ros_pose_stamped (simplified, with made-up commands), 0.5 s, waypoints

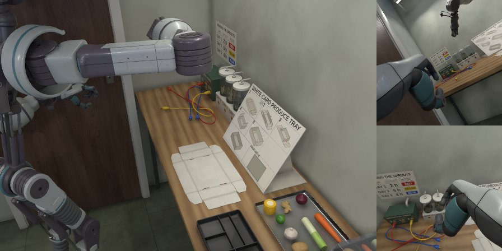R 681 -389 1161, 53 20 -82, 39 -92 2, 16, tips 24 33 133, 26 84 135, 9 54 93. L 476 109 928, 54 -46 -71, -54 46 -71, 16, tips 24 -32 133, 26 -84 135, 8 -54 93. Base. Camera -654 -1138 1730, 73 44 -53, 48 -87 -6
right_pose: {position: {x: 0.6810, y: -0.3894, z: 1.1613}, orientation: {x: -0.935, y: -0.194, z: -0.294, w: 0.048}}
right_gripper: {position: 0.0158}
right_thumb: {thumb_x: 0.0240, thumb_y: 0.0328, thumb_z: 0.1331}
right_index: {index_x: 0.0258, index_y: 0.0836, index_z: 0.1349}
right_middle: {middle_x: 0.0088, middle_y: 0.0544, middle_z: 0.0925}
left_pose: {position: {x: 0.4756, y: 0.1094, z: 0.9279}, orientation: {x: -0.386, y: 0.839, z: -0.350, w: 0.158}}
left_gripper: {position: 0.0161}
left_thumb: {thumb_x: 0.0243, thumb_y: -0.0325, thumb_z: 0.1334}
left_index: {index_x: 0.0259, index_y: -0.0836, index_z: 0.1353}
left_middle: {middle_x: 0.0085, middle_y: -0.0544, middle_z: 0.0925}
base: {forward: 0.0000, left: 0.0000, turn_left: 0.000}

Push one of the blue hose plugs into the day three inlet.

right_pose: {position: {x: 0.6915, y: -0.3853, z: 1.0327}, orientation: {x: -0.975, y: -0.222, z: -0.006, w: -0.020}}
right_gripper: {position: 0.0157}
right_thumb: {thumb_x: 0.0241, thumb_y: 0.0320, thumb_z: 0.1332}
right_index: {index_x: 0.0258, index_y: 0.0837, index_z: 0.1348}
right_middle: {middle_x: 0.0090, middle_y: 0.0544, middle_z: 0.0927}
left_pose: {position: {x: 0.4760, y: 0.1095, z: 0.9278}, orientation: {x: -0.386, y: 0.839, z: -0.350, w: 0.158}}
left_thumb: {thumb_x: 0.0244, thumb_y: -0.0324, thumb_z: 0.1334}
left_index: {index_x: 0.0264, index_y: -0.0832, index_z: 0.1345}
left_middle: {middle_x: 0.0085, middle_y: -0.0542, middle_z: 0.0926}
base: {forward: 0.0001, left: -0.0002, turn_left: 0.000}
